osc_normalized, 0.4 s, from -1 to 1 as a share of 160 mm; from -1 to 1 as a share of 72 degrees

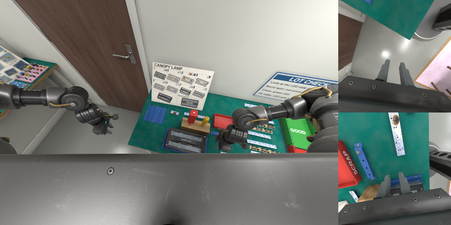R 276 -303 78, 0 0 -100, -97 25 0, 24. L 351 349 141, 0 0 -100, -100 -1 0, 27. Base. Camera 115 -1 782, 48 0 -88, 0 -100 0

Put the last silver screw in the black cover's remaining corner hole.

[0.306, -0.432, -0.007, 0.000, 0.000, 0.000, 0.56, 0.000, 0.000, 0.000, 0.000, 0.000, 0.000, 0.51, 0.000, 0.000, 0.000]
